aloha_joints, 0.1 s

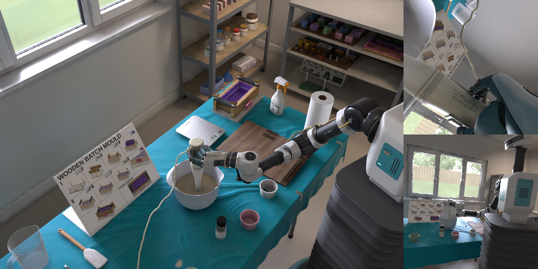R joints -1 35 93 -55 -48 -1, 464 -562 295, 12 -99 0, 99 12 0, 47, tips 15 15 124, 24 76 125, 7 77 125, -10 43 56, -22 42 51. Torso joints 407. Base. Camera 1081 429 1434, -40 -62 -67, -84 54 0
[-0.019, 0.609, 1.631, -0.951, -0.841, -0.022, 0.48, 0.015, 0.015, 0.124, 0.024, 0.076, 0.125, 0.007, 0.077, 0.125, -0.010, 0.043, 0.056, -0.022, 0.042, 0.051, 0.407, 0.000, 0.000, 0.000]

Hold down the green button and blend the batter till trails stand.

[-0.019, 0.609, 1.630, -0.952, -0.841, -0.020, 0.33, 0.017, 0.038, 0.120, 0.023, 0.064, 0.123, 0.006, 0.064, 0.122, -0.010, 0.043, 0.056, -0.021, 0.041, 0.051, 0.407, 0.000, 0.000, 0.000]
